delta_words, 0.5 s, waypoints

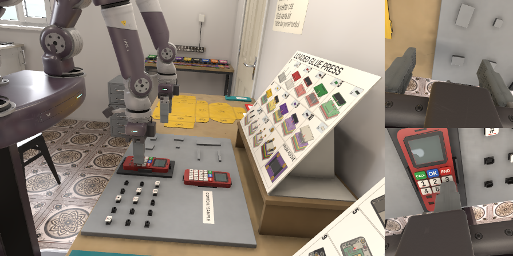R -128 380 649, 0 100 0, -3 0 -100, 0. L -75 331 899, 1 100 0, -3 0 -100, 94. Base. Camera 1274, 3 39 92, 100 -7 0

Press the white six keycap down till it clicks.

R left 1 down 15 tipaway 0 open 1 L right 0 tipaway 0 B500500500
